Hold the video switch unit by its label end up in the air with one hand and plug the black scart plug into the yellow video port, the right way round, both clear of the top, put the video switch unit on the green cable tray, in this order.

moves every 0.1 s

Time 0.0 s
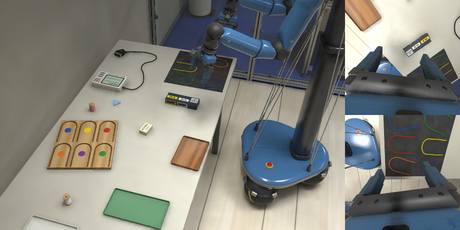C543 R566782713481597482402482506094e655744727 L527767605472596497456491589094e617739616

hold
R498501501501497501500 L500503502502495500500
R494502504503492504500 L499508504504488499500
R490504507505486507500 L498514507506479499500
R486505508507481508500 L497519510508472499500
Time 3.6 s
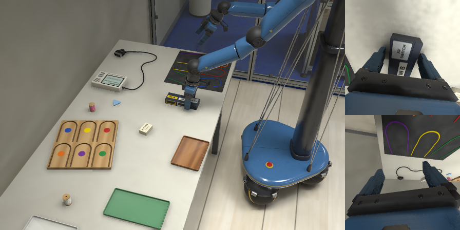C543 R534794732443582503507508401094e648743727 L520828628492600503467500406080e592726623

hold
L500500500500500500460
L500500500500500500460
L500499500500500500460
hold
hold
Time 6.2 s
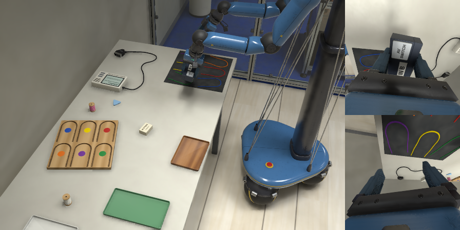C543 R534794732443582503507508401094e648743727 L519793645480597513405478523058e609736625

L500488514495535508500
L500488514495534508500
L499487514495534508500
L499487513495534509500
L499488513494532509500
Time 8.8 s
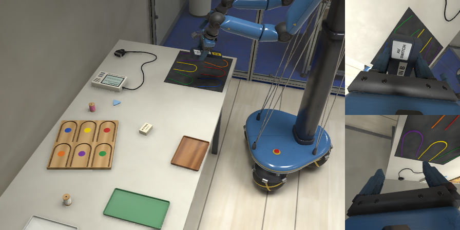C543 R541794746443582497517508402094e655743754 L533782671469593518482476595058e630737651

B484451525
B483450525
B483449526
B482449526
B482449526
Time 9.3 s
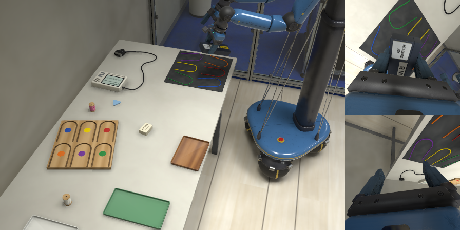C543 R546794760444582491527508404094e658743779 L545782685467593515473476593058e644737674

B483450526
B484450526
B484452525
B484454523
B485457522
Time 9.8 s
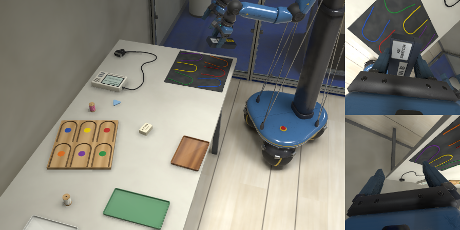C543 R550794774445582485536508407094e659743804 L556782699466593511464476590058e655737698

B486461520
B487464518
B489468517
B491472515
B492477512
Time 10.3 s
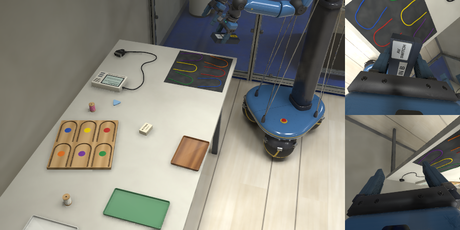C543 R551794785446582481543508410094e658743821 L563782710465593509458476587058e661737715

B493481509
B495486507
B497491505
B498496502
B501497502
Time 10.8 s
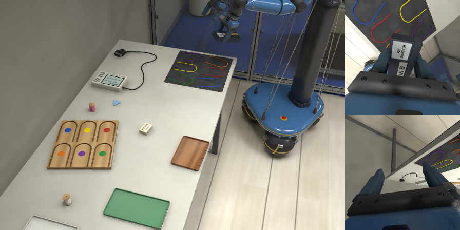C543 R552794788446582480545508411094e658743827 L565782714465593508456476587058e663737721

B504494504
B508489507
B512483511
B515478514
B518474517
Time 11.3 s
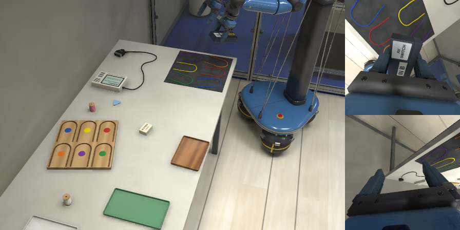C543 R545794788447582479547508412094e650743831 L561782714465593507453476585058e659737725

B521470520
B524466523
B527463525
B529459527
B531456529
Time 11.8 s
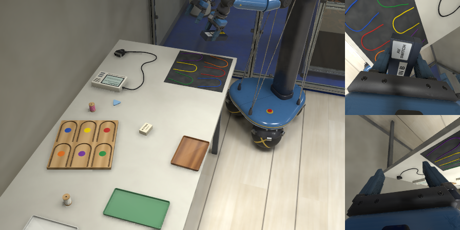C543 R524794788449582474556508418094e627743840 L547782716464593504445476580058e645737736

B534453532
B536451533
B537449534
B538448535
B538447536
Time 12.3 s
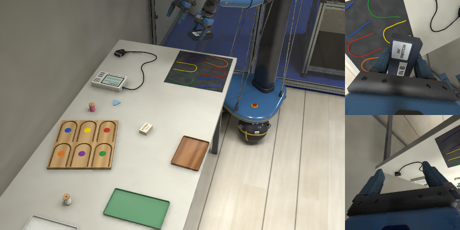C543 R497794785453582467566508426094e593743850 L529782717464593499435476572058e624737749

B538446536
B539446536
B539446536
B538447536
B537449535
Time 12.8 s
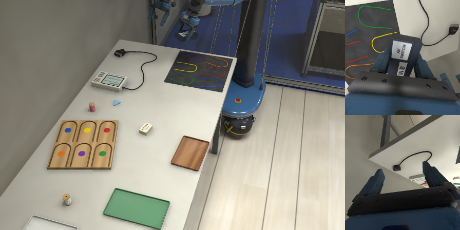C543 R469795778458582461576508435094e555743856 L510782715465593494426476562058e600737760

B536451533
B535452532
B533455530
B530458528
B527461526
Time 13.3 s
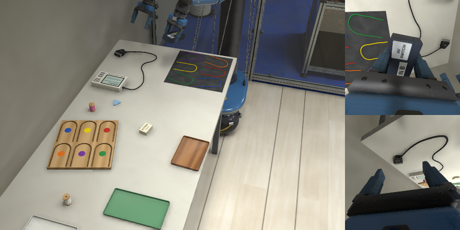C543 R446795769463582456583508445094e522743856 L494782711466593490419476553058e578737766

B525464524
B522468521
B519473518
B516477515
B513482512
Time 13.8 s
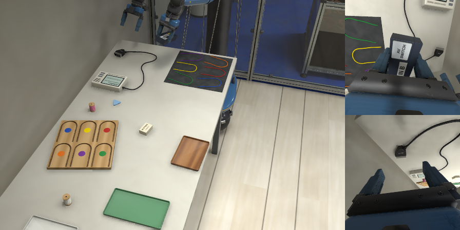C543 R432795762466582454587508451094e500743855 L485782708467593487415476547058e564737769

B509487509
B506492506
hold
hold
hold
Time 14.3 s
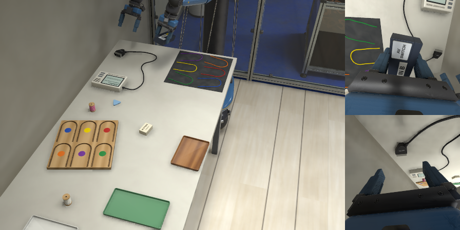C543 R430794761467582453587508452094e495743854 L483782707467593487415476546058e560737770

hold
hold
hold
R494512496499501499500
R489524491498501498500
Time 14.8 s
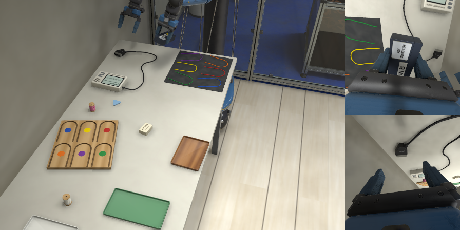C543 R429798759467582453587507451094e495743853 L483782707467593487415476546058e560737770

R487531489498502497500
R487532489498503496500
R488527490498503497500
R491520493498502498500
R496510497
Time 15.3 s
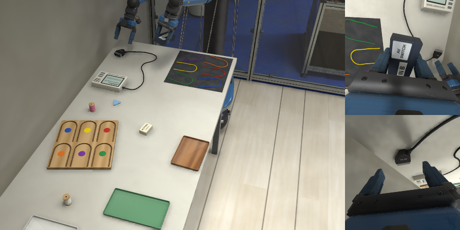C543 R423813754470582451585500448094e487741844 L483782707467593487415476546058e560737770

R499503500
hold
hold
hold
hold
R497510495500500500490
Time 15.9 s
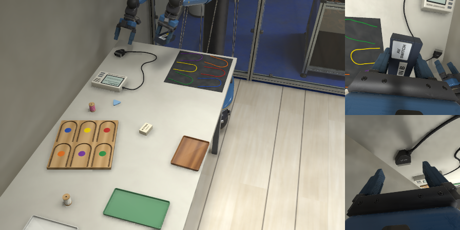C543 R423813754470582451585500448094e487741843 L484782707467593487415476546058e560737770

R494520490500501500480
R492524488
R492524488500501500500
R493520489
R495514491
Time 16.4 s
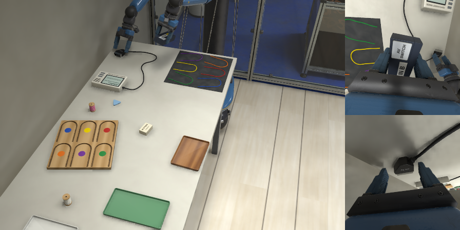C543 R419825748469582452584500446074e478736831 L484782707467593487415476546058e560737770

R498507496
hold
hold
R500499500
hold
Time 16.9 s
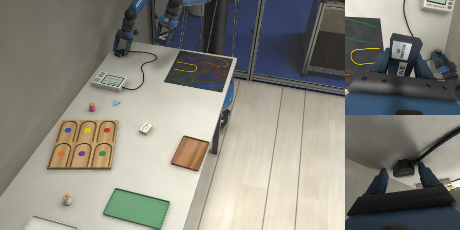C543 R418827747469582452584500446074e476734828 L484782707467593487415476546058e560737770

hold
R500500500500500500460
R500500500500500500460
R500499501500500500460
hold
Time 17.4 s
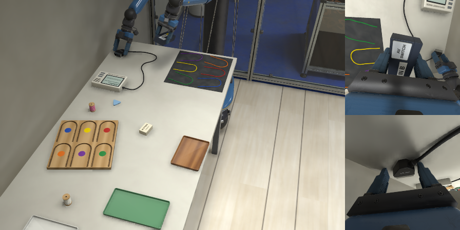C543 R418827747469582452584500446063e476734828 L484782707467593487415476546058e560737770

R501500501500500500460
R500500500500500500460
R500498500500500500490
R500487500500500500490
R501474500500499500490
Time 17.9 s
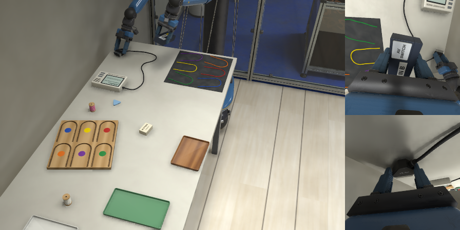C543 R418825747469582452584500446051e477735830 L483782707467593487415476546058e560737770

R507463499502495501500
R514458498503489502500
R525465496506481504500
R533475495508474505500
R536480494508470506500
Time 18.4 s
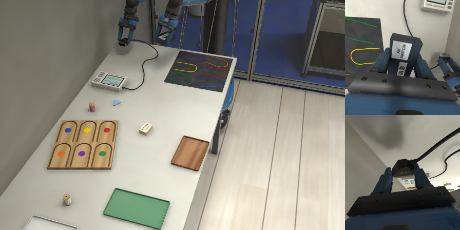C543 R428806745478585452595509471051e485739838 L484782707467593487415476546058e560737770

R536482493507469506500
R536482493506469506500
R535482495505469506500
R535481495503469505500
R535481495502468505500
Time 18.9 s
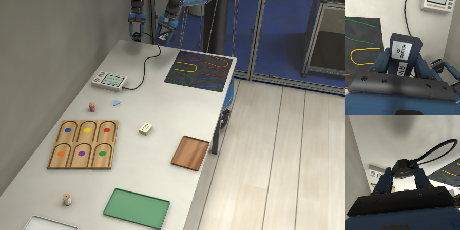C543 R447796742495588453593521529051e489740840 L484782707467593487415476546058e560737770

R534482495502468506500
R534482495501469506500
R531482495500471505500
R529484496499473505500
R525486496498476504500
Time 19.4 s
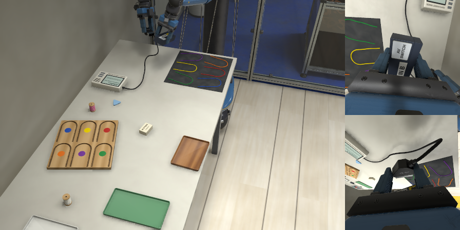C543 R465787739511589455560530574051e491740839 L484782707467593487415476546058e560737770

R521488497498480503500
R516490498499485502500
R512493499499489502500
R507496500500494501500
R502499500500498500500
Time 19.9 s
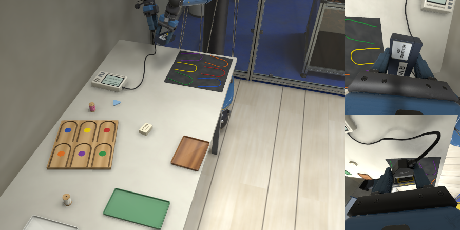C543 R473782738519588457537534586051e491740837 L484782707467593487415476546058e560737770

hold
hold
R500499501
hold
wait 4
R505501498499500497500
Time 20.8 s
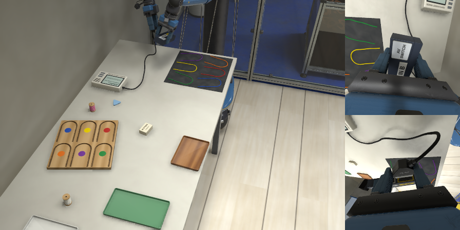C543 R473782738519588457537534586051e491740837 L484782707467593487415476546058e560737770

R510502495498500494500
R511503494497500493500
R511503494497499493500
R509502495498499494500
R507501496498500496500
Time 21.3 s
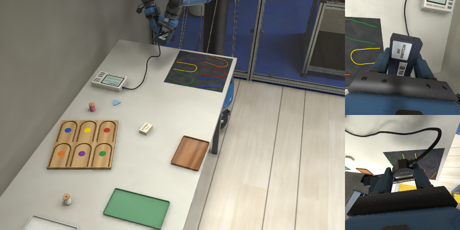C543 R478784735529583453540534585051e491740836 L484782707467593487415476546058e560737770

R507501497499500498500
R506501498
R504502499 L501498501501500500500
R503503501 L500498501
R502504502
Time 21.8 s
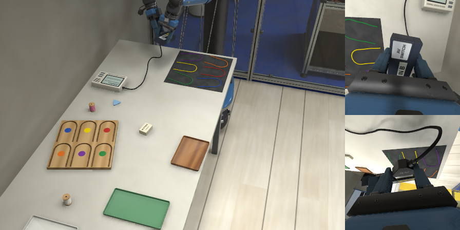C543 R480785734531582452541534585051e491740836 L484782707467594487415476547058e560737770

R502504502
R502502502502499502500
R503500501504499506500 L500498501501499501500
R504498500505499508500 L499497500
R504497498505499508500 L498497500501498501500
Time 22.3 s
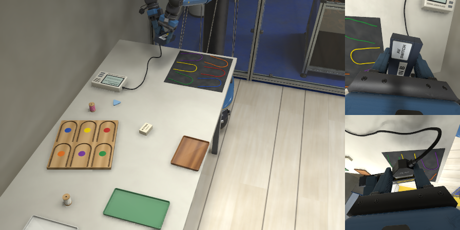C543 R481785734525586455538534586051e492740836 L484782707467594488415476546058e560737770

R505498497503499505500 L498497501501497501500
R507500497502499502500 L497498502502497502500
L496498503502497502500
hold
R504500499
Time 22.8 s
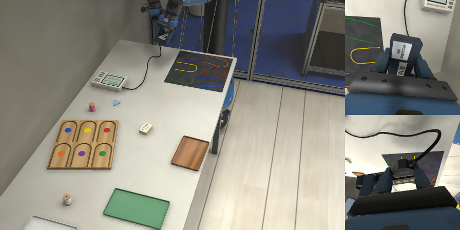C543 R482785733520589459536533587051e493739834 L483782707467594488414476545058e560737770

hold
hold
R505500498500499498500 L496497501504491504500
R506500498 L495497500506486505500
R507500497499499498500 L493496500507482506500
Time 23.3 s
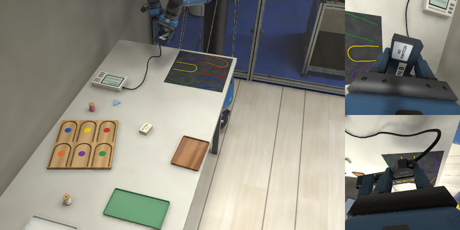C543 R482785733520589459536533588051e493739834 L483782707467593487411473536060e560737769

R509501497 L492495499508479506490
R509501497499499497500 L491496500509479506460
R510501496 L491495500509479506490
R510501496 L491495501507483506490
R510501496 L491495502506488505490
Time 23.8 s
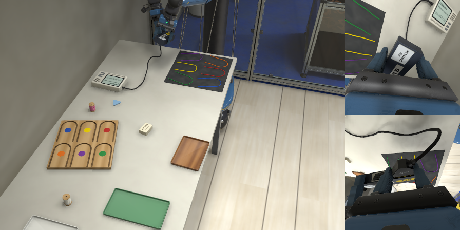C543 R483785732520589458536533587051e493739834 L483781705466593487406468511070e559736768

L492496503505491505490
L492495504504492505490
L493496504504493504490
L493496504504493504490
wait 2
L493496505502498503500
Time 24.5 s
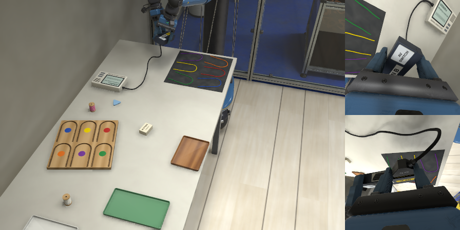C543 R483785732520589458536533587051e493739834 L483781705466593487406467509072e559736768

L494497506499504502500
R507500498 L496498507498508501500
R505499498 L498499507498509501500
R504499498 L499499507497510500490
R503499498500498500500 L500499506497512499490
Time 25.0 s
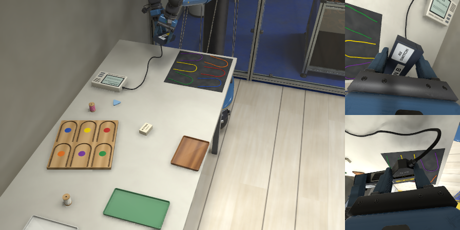C543 R484785732521588458537533587051e493739834 L482781706465593487408469525067e560737769

R501499499 L501500505496513498490
R499499500501498501500 L503501504496513498490
R498499501 L504501502497510498460
R498498501501500501500 L503500500499505498490
L502500500500501499490
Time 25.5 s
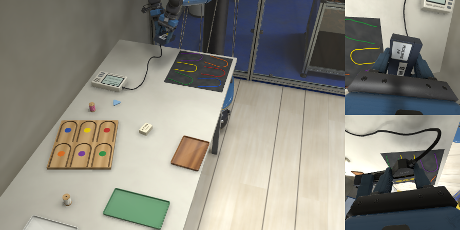C543 R484785732521589458536533588051e493739834 L483781707467593487415476546058e560737770

L502500500500500500490
L502500500500500499490
L502500499500501499500
hold
hold
